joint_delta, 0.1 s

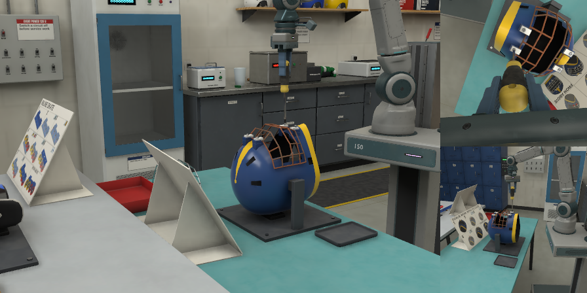R joints 43 7 19 103 -3 70 -130, 443 -187 1214, 0 -1 -100, 96 29 0, 31. Torso joints 596. Base. Camera 1719 821 1331, -68 -70 -22, -71 70 -1

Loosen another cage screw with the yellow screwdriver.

R511502514499498497286490 B500500500
